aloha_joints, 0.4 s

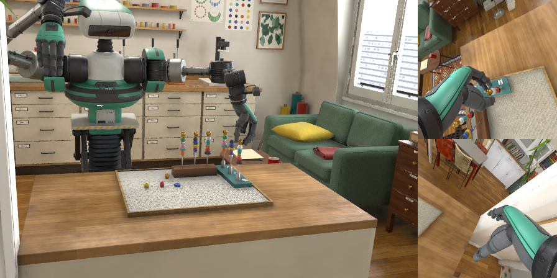R joints 110 41 -69 87 -107 95 -137, 575 -176 424, 0 0 -100, 100 0 0, 96, tips 15 -12 123, 21 106 124, 4 106 125, -13 107 122, -28 104 102. L joints 102 61 -95 78 79 -101 125, 542 433 182, 12 -32 -94, 32 -89 34, 24, tips 15 -27 125, 24 -66 125, 7 -66 125, -10 -41 66, -21 -39 60. Torso joints 291. Base. Camera 1923 -144 563, -92 30 -25, 30 95 5
[1.778, 1.063, -1.656, 1.353, 1.373, -1.771, 2.174, 0.25, 0.015, -0.027, 0.125, 0.024, -0.066, 0.125, 0.007, -0.066, 0.125, -0.010, -0.041, 0.066, -0.021, -0.039, 0.060, 1.926, 0.713, -1.205, 1.523, -1.864, 1.665, -2.398, 1.00, 0.015, -0.012, 0.123, 0.021, 0.106, 0.124, 0.004, 0.106, 0.125, -0.013, 0.107, 0.122, -0.028, 0.104, 0.102, 0.291, 0.000, 0.000, 0.000]

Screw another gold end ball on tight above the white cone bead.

[1.791, 1.025, -1.680, 1.295, 1.443, -1.821, 2.439, 0.00, 0.015, -0.038, 0.124, 0.024, -0.059, 0.125, 0.007, -0.058, 0.126, -0.010, -0.041, 0.066, -0.021, -0.039, 0.059, 1.927, 0.713, -1.204, 1.523, -1.863, 1.666, -2.398, 1.00, 0.015, -0.012, 0.123, 0.021, 0.106, 0.124, 0.004, 0.106, 0.125, -0.013, 0.107, 0.122, -0.028, 0.104, 0.102, 0.291, 0.000, 0.000, 0.000]
